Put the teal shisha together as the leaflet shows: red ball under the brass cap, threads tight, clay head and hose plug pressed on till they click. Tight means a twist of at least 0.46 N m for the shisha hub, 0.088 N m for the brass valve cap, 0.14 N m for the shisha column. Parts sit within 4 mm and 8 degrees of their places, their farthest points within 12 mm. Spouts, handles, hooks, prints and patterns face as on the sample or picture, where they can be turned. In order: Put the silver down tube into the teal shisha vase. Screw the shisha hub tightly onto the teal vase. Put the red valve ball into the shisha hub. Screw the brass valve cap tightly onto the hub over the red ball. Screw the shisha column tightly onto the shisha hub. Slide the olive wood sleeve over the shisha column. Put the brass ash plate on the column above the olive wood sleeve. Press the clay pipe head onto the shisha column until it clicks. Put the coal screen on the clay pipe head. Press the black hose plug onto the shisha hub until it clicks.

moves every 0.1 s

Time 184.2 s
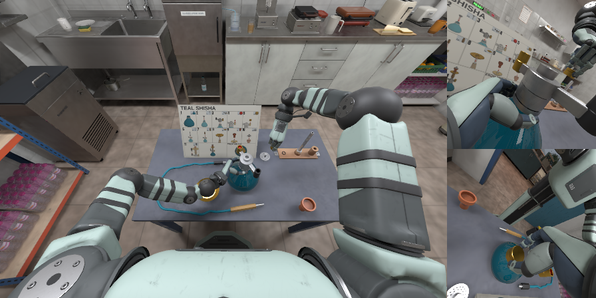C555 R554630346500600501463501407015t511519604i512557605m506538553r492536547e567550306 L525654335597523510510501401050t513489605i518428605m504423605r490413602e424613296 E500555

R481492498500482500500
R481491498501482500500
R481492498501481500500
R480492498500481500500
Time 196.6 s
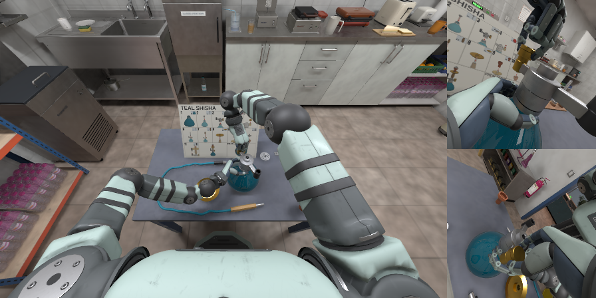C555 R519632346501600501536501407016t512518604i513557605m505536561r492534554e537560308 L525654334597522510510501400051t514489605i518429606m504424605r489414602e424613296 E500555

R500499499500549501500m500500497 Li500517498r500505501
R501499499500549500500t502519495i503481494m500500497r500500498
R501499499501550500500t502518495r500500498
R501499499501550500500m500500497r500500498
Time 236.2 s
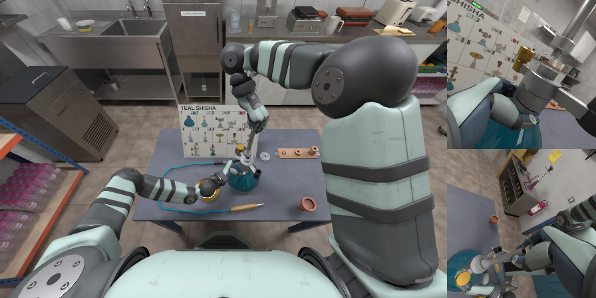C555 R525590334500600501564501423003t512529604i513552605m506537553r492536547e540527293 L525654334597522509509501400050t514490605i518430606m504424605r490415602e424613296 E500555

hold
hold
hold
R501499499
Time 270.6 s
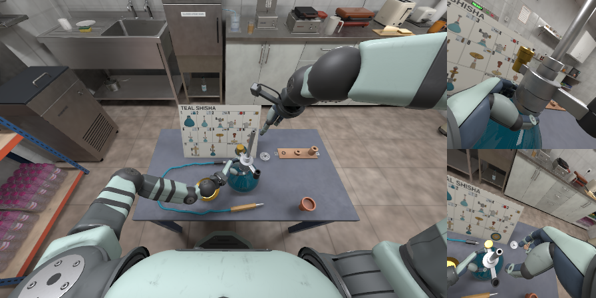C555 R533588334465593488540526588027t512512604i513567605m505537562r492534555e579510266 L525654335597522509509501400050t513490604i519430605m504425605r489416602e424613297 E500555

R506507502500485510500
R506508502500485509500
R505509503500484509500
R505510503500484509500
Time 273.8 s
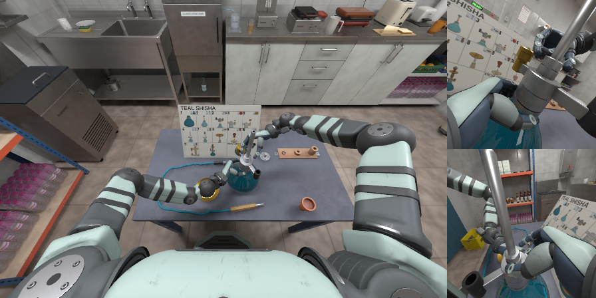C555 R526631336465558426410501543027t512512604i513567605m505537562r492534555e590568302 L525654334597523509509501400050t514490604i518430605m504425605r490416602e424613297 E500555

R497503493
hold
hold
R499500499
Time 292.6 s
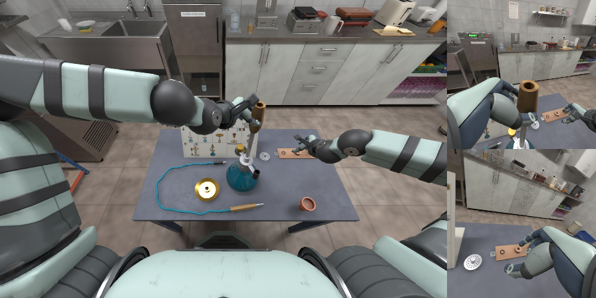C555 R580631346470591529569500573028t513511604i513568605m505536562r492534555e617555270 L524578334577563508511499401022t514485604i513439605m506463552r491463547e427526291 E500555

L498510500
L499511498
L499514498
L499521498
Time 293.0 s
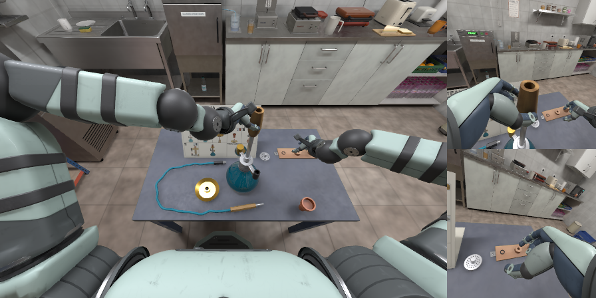C555 R580631346470591529569500573028t513511604i513568605m505536562r492534555e618555270 L524583335577563508511499401022t514485604i513439605m506463552r491463547e428529293 E500555

L499528499
L499532499
L499533499
L499532499
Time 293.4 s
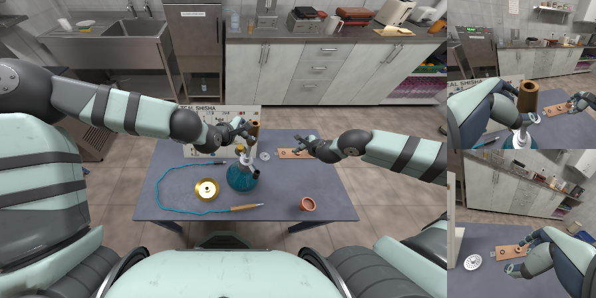C555 R580632346470591529569500573028t513511604i513568605m505536562r492534555e618555270 L524597335577563507511499401022t514485604i513439605m506463552r491463547e429536298 E500555

L499532499
L499532499e503525514
L499530499e502525512
L499523499e501518508
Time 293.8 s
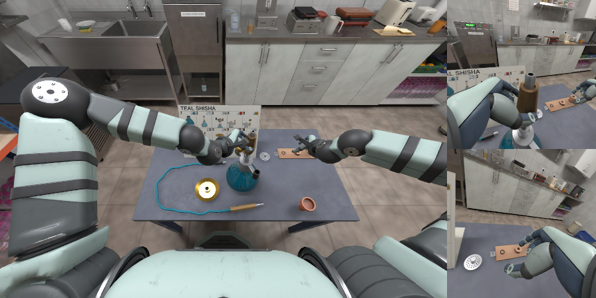C555 R580632346470591529569500573028t513511604i513568605m505536562r492534555e618555270 L524611335577563508511499401022t514485604i513439605m506463552r491463547e431545304 E500555

L499515499e502514506
L499510499
L499508499
hold
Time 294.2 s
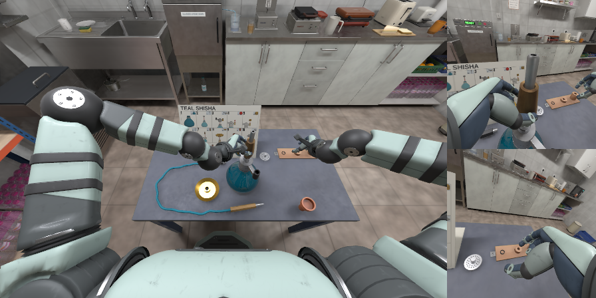C555 R580632346470591529569500573028t513511604i513568605m505536562r492534555e618555270 L524617335577563508511499401022t514485604i513439605m506463552r491463547e431550306 E500555

L499500499t501480496i503520494
hold
hold
Lt501490499i501510498
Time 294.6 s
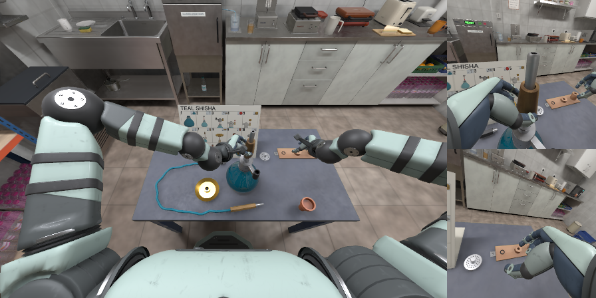C555 R580632346470591529569500573028t513511604i513568605m505536562r492534555e618555270 L524617335577563508511499401022t513485604i513440605m506463552r491463547e431550306 E500555

Lt500499500i499500500
Lt500500499i499499500
Li500499500
Lt500500499i500499500
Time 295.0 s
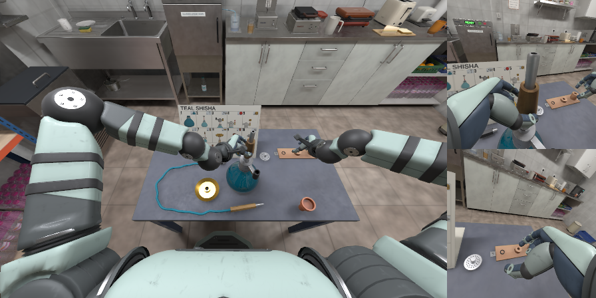C555 R580632346470591529569500573028t513511604i513568605m505536562r492534555e618555270 L524617335577563508511499401025t513487604i512438606m506463552r491463547e431550306 E500555

Lt500501500
Lt500505501i500495500m500500501
Lt500508501i500491500m500501505r500501504
Lt499507500i500490500m500502506
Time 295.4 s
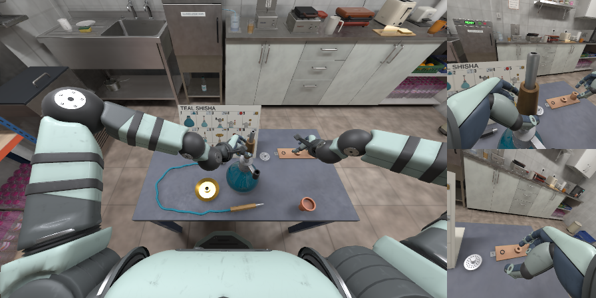C555 R580632346470591529569500573028t513511604i513568605m505536562r492534555e618555270 L524617335577563508511499401032t513492605i513432606m506463554r491464548e431550306 E500555

Lt499503500m500501506r500501504
Lm500500505r500501504
Lr500501504
Lm500499502r500501503
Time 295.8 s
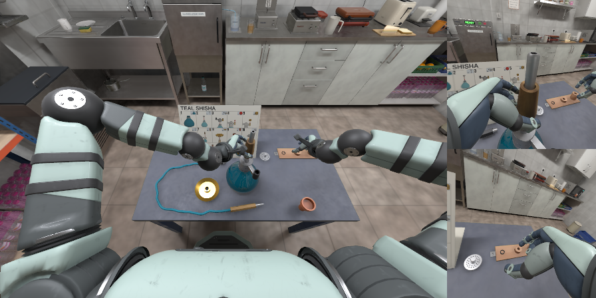C555 R580632346470591529569500573028t513511604i513568605m505536562r492534555e618555270 L524617335577563508511499401038t512495605i513426606m506464561r492466554e431550306 E500555

hold
Lm500500501
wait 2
L490492498
L480485497
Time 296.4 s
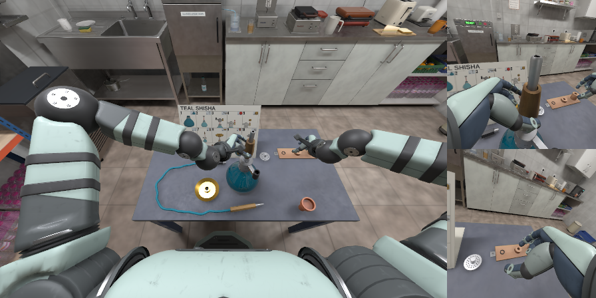C555 R580632346470591529569500573028t513511604i513568605m505536562r492534555e617555270 L521615335577563508511499401038t512495605i513426606m506464562r492466555e429549305 E500555

L469484497
L463490497500500501500
L461508498500500502500
L463527499500500502500
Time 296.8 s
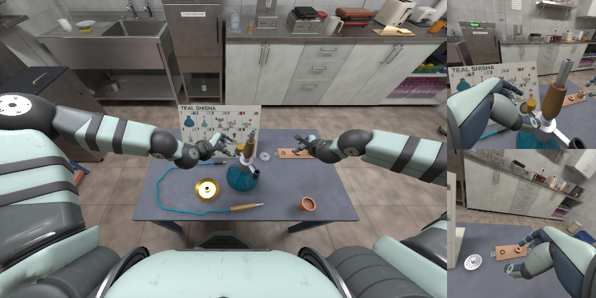C555 R580631346470591529569499573028t513511604i513568605m505536562r492534555e618555270 L506615334576565508511499401038t512495605i513426606m506464562r492466555e414548299 E500555

L467540498500499503500e468539494
L470545494500499503500
L473544490500499503500
L474545486500500503500
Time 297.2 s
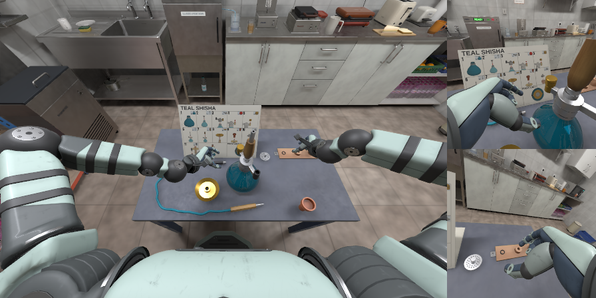C555 R580631346470591529569500573028t513511604i513568605m505536562r492534555e618555270 L493635331572568509513499401038t512495605i513426606m506464562r492466555e402565295 E500555

L475544484501500503500
L473544484501499503500
L472542484501499503500
L472542483500500503500
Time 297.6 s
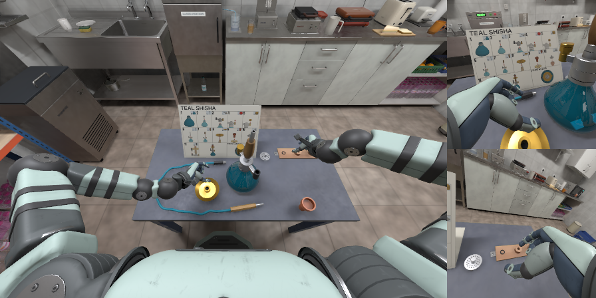C555 R580631346470591529569500573028t513511604i513568605m505536562r492534555e618555270 L481655324569572509513500401038t512495605i513426606m506464562r492466555e394581289 E500555

L474541483500500503500
L476539483501499503500
L480532485501499503500
L485523489
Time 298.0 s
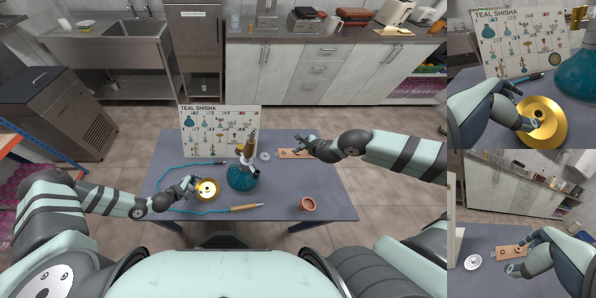C555 R580631346470591529569500573028t513511604i513568605m505536562r492534555e618555270 L472670318565575510514501401038t512495605i513426606m506464562r492466555e392591284 E500555

L492512494
L498504498
hold
hold
L500499499
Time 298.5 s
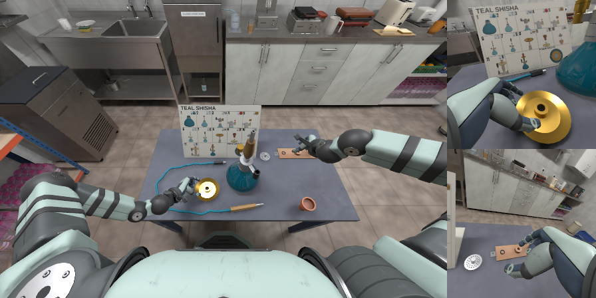C555 R580631346470591529569500573028t513511604i513568605m505536562r492534555e618555270 L470673317565575510514501401038t512495605i513426606m506464562r492466555e392593283 E500555

hold
hold
L501500499
hold
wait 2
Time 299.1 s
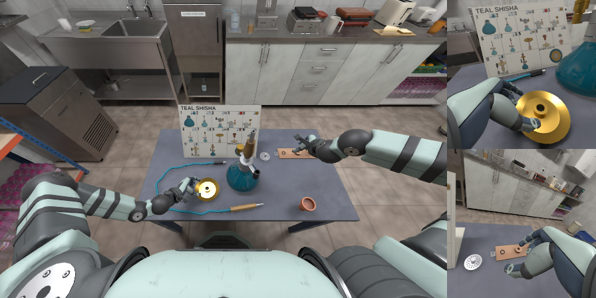C555 R580631346470591529569500573028t513511604i513568605m505536562r492534555e618555270 L471673317565575510514501401038t512495605i513426606m506464562r492466555e392593283 E500555

L506506500t500498500i500502500
L513513501
L515516502t501491500i501508500m500500499r500500499
L514515502t500499500i500501500m499500500r500500501e514516507
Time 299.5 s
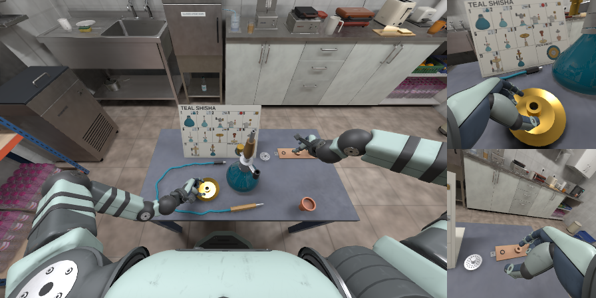C555 R580631346470591529569500573028t513511604i513568605m505536562r492534555e618555270 L476678318566575510514501401030t513490605i513431606m505464562r492466555e397598287 E500555

L512513501t500497500i500503500e512514505
L509510500t500502500i500498500m500500501r500500501e510510504
L505505499
hold
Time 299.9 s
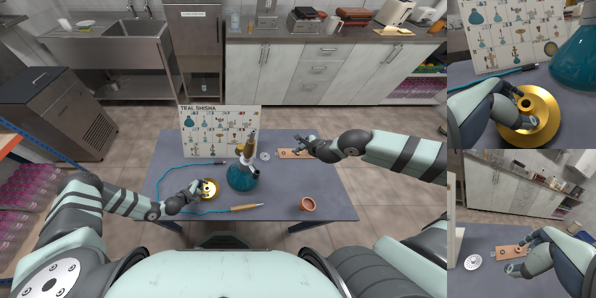C555 R580631346470591529569500573028t513511604i513568605m505536562r492534555e618555270 L479682319566575510514501401032t513491605i513430606m505464563r492466556e401603288 E500555

hold
hold
hold
L499500500
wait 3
Lt500497500i500502500
Lt500495500i500504500
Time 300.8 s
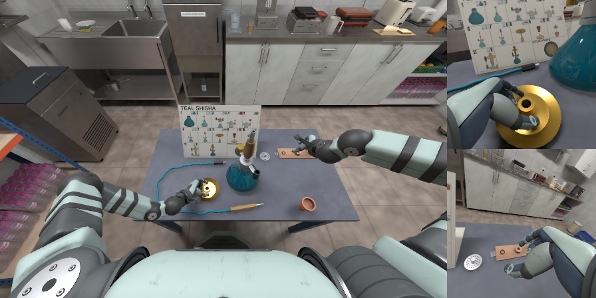C555 R580631346470591529569500573028t513511604i513568605m505536562r492534555e618555270 L479682319566575510514501401031t513490605i513430606m505464563r492466556e401603288 E500555

L499500499
Lt500496500i500504500
Lt500496500i500505500
Lt500496500i500505500
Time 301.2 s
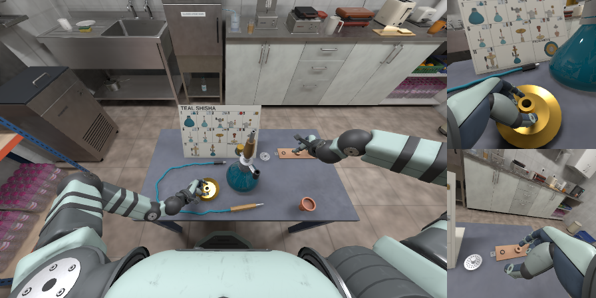C555 R580631346470591529569500573028t513511604i513568605m505536562r492534555e618555270 L479682319566575510514501401023t513485605i513436606m505464563r492466556e401603288 E500555

Lt500496500i500506500
Lt500496500i500506500
Lt500495500i500506500
Lt500495500i500501500
L500499499t500495499i500506498m500500499
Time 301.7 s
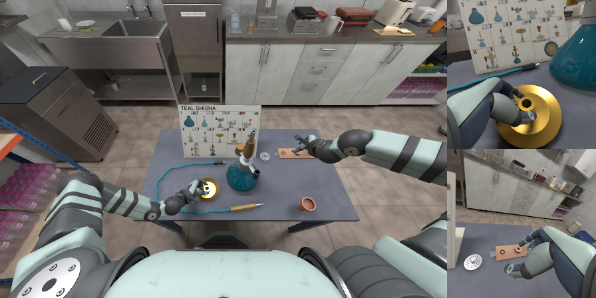C555 R580631346470591529569500573028t513511604i513568605m505536562r492534555e618555270 L479682319566575510514501401017t513481605i513440606m505464563r492466556e401603288 E500555

Lt501487497i502515496m500500498r500500498
Lt502480493i503523492m500500497
Lt502478493i503524492m500500497r500500497
L500493499t502477492m500500497
L500483499m500500497r500500498
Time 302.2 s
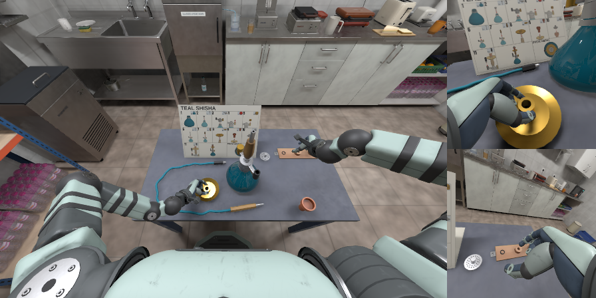C555 R580631346470591529569500573028t513511604i513568605m505536562r492534555e618555270 L479680319565575510514501401014t512480604i512442605m505464558r492466553e400602288 E500555

L500473501r500500498
L501466503500501500500m500500497r500500498
L503462510
L507459520500502500500t503478493i504524491m500500497r500500498
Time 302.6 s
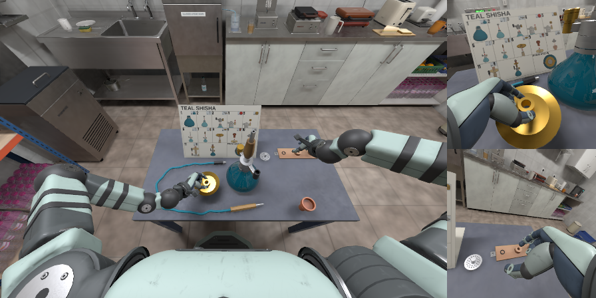C555 R580631346470591529569500573028t513511604i513568605m505536562r492534555e618555270 L480666322565575509513501401014t512480604i512442605m505464555r492466550e397592289 E500555

L509457526500503500500e499463508
L510456528500503500500e501463508
L510456527500503500500m500499499r500499498
L510455525500503500500
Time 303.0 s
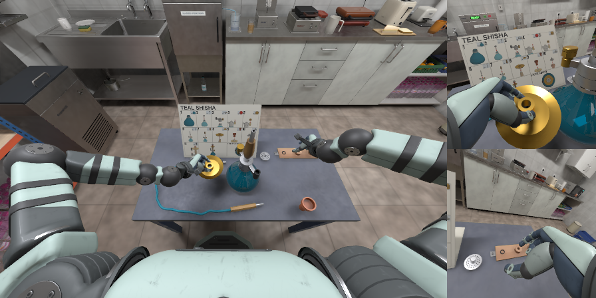C555 R580631346470591529569500573028t513511604i513568605m505536562r492534555e618555269 L485646334566575506509501400015t512480604i512442605m505463553r492465548e397575292 E500555

L511453522500503500500
L512452520500503500500
L512451517500503500500r500499499
L512450514500504500500e509469499
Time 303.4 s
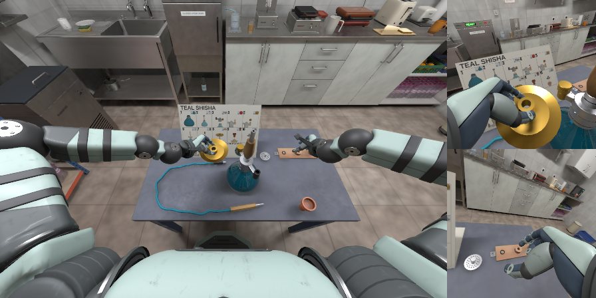C555 R580631346470591529569500573028t513511604i513568605m505536562r492534555e618555269 L490626343566575503504501400015t512480604i512442605m505463553r492464547e401558293 E500555

L511449510500504500500
L510448507500504500500
L511449503500504500500
L512448500500504500500
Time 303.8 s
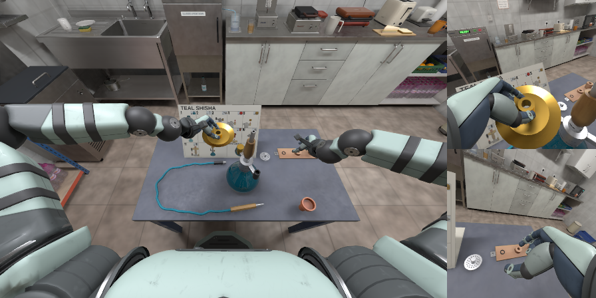C555 R580631346470591529569500573028t513511604i513568605m505536562r492534555e618555270 L495604346566575499498500400015t512480604i512442605m505463553r492464547e404545290 E500555

L514450496500505500500
L519452491500505500500e512477494
L527459487500505500500e518479499
L535468484501505500500e526480503
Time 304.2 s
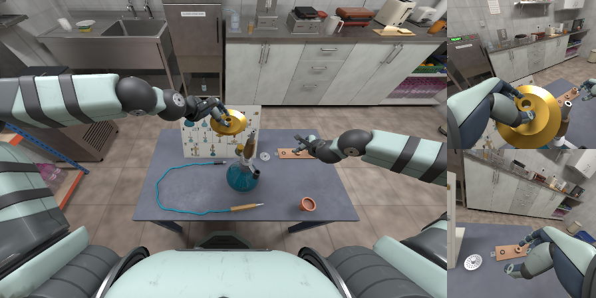C555 R580631346470591529569500573028t513511604i513568605m505536562r492534555e618555270 L506586341566575494490500401015t512480604i512442605m505463553r492464547e410535288 E500555

L541479483501504500500e531483506
L543488483500503500500
L536497486500503500500
L522506490
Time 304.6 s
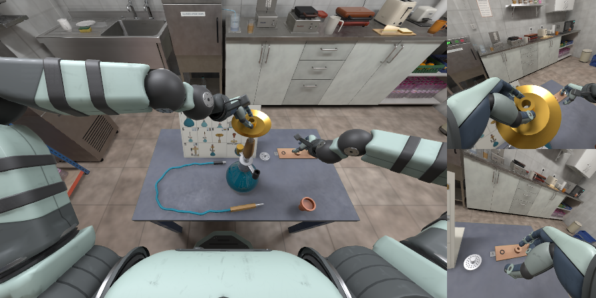C555 R580632346470591529569500572028t513511604i513568605m505536562r492534555e617555270 L523582335565575491485500401015t512480604i512442605m505463553r492464547e423528291 E500555

L509509494
L501504497
L498500499500500499500
hold
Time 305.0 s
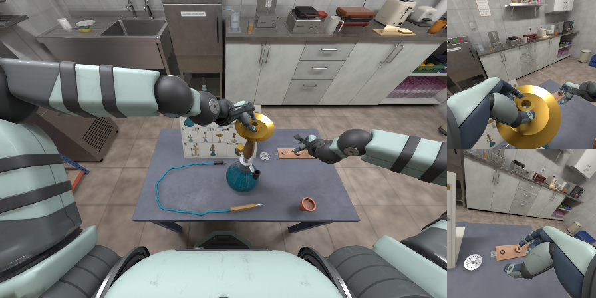C555 R580631346470591529569500573028t513511604i513568605m505536562r492534555e618555270 L524585334566575490485500401015t512480604i512442605m505463553r492464547e426529292 E500555

hold
L500503498501500501500
L499508498502500502500
L499509498
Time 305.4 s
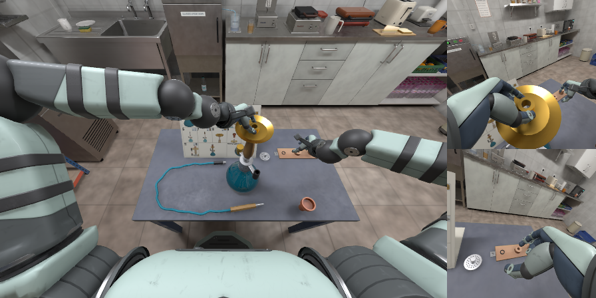C555 R580631346470591529569500573028t513511604i513568605m505536562r492534555e617555270 L525587334564576492485502401015t512480604i512442605m505463553r492464547e426529293 E500555

L499509498
L498509498
L498511499
L499515499
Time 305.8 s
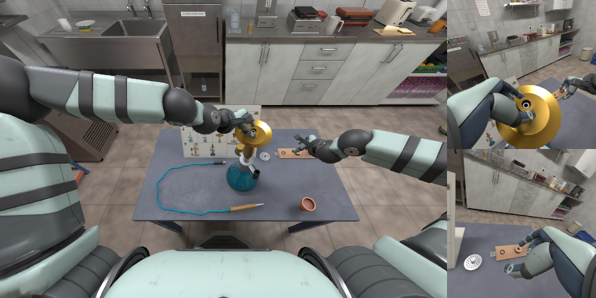C555 R580631346470591529569500573028t513511604i513568605m505536562r492534555e618555270 L525592334564576492485502401015t512480604i512442605m505463553r492464547e427531294 E500555

L499518498
L499515498
L498510499
L498507499
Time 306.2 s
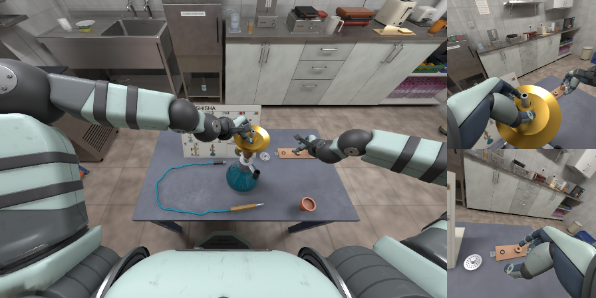C555 R580631346470591529569500573028t513511604i513568605m505536562r492534555e618555270 L524599334564576492485502401015t512480604i512442605m505463553r492464547e428534297 E500555

L499506498
L499503498
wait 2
L499500499t501483495i503518494
Lt500494499i501506499
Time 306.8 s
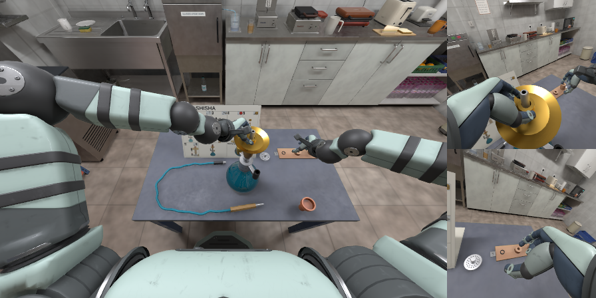C555 R580631346470591529569500573028t513511604i513568605m505536562r492534555e618555270 L525601334564576492485502401016t512481604i512442605m505463553r492464547e428536298 E500555

Lt500501500i500499500
hold
Li500499500
Lt500501500
Lt500503500i500497500
Lt500506500i500494500m500501503r500501502
Lt500507500i500492500m500500505r500501504
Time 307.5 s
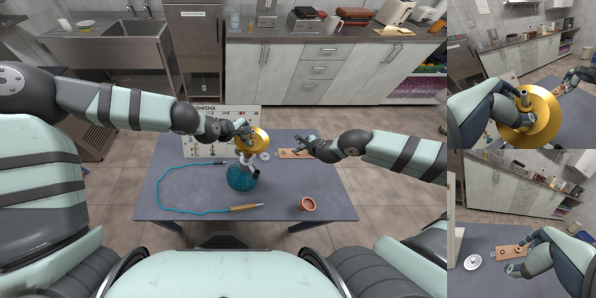C555 R580631346470591529569500573028t513511604i513568605m505536562r492534555e618555270 L525601334564576492485502401024t512486604i512436606m505463555r492465548e428536298 E500555

Lt500505500i500495500m500500505r500500505
Lm500500505r500501505
Lm500500504r500501504
Lm500500503r500501503
Lm500500502
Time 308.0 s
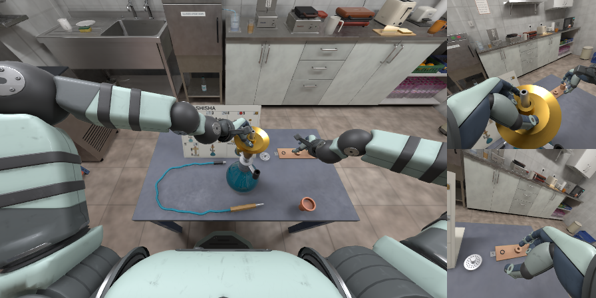C555 R580631346470591529569500573028t513511604i513568605m505536562r492534555e618555270 L525601334564576492485502401029t512490604i512433606m505463562r492466555e428536298 E500555

Lt500499500r500500501
Lr500500501
hold
R499499498500501500500 L498498499
R500500497499507501500 L493491499
R500501496498513502500 L487482500
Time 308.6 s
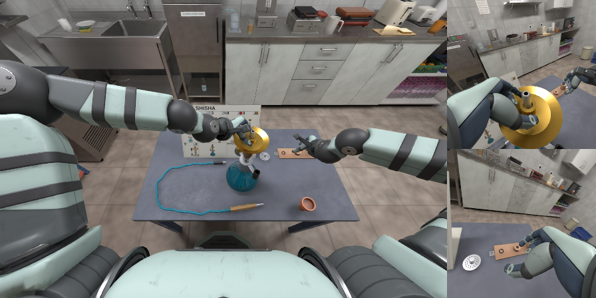C555 R580632346471591530574501567028t513511604i513568605m505536562r492534555e616554271 L523598335564576492485502401028t512489604i512433606m505463562r492466555e427535297 E500555

R499502494497516502500 L481475501e481493488
R499502494497518502500 L476473503e477494486
R500502494497519502500 L469484508500497499500e473501487
R501502494497519502500 L463498512500493497500e470511490
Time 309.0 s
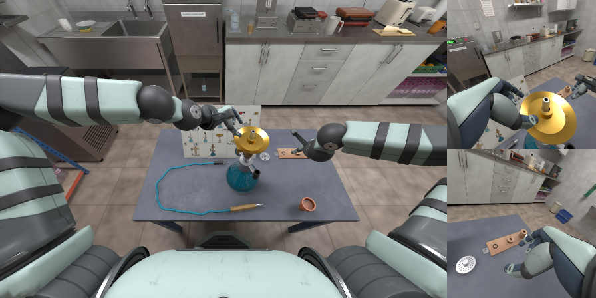C555 R581633343476591533589507545028t513511604i513568605m505536562r492534555e608549281 L512590338566575494488502401028t512489604i512433606m505463562r492466555e417533291 E500555

R501502494497519503500 L462515514500492496500
R500502494497519503500e475487519 L463527513500492496500
R500503493497519503500e470482518 L464534512500491496500
R501503493497519502500e473485515 L465535510500491495500
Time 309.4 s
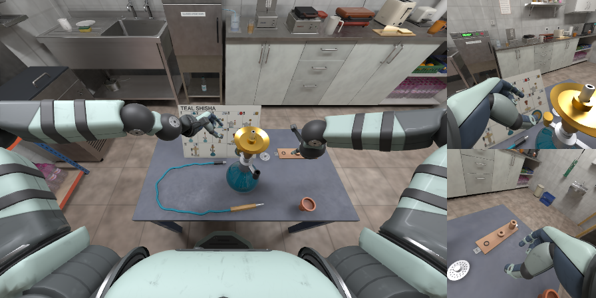C555 R582635341482592535598512518028t513511604i513568605m505536562r492534555e598543288 L496602344570571503502502400028t512489604i512433606m505463562r492466555e404543289 E500555

R501503493497519502500e475489513 L465536508500492495500
R501502493497518502500e479493511 L466535507500492496500
R502502492497518503500e483496509 L465535505500491496500
R502503492497519503500e483496508 L465534502500491496500
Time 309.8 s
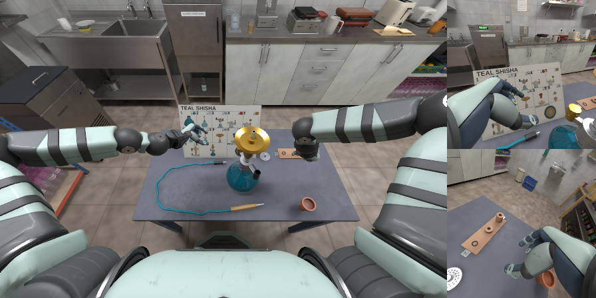C555 R583636338488593535598517490028t513511604i513568605m505536562r492534555e589540293 L481618347574566512514502401028t512489604i512433606m505463562r492466555e393557285 E500555

R502504492497519503500e485499508 L465533498500491496500
R501504492497518502500e486499507 L467530496500492496500
R502504491497518502500e487499507 L473523495500494497500
R503503491497518503500e492502505 L481516495500496498500
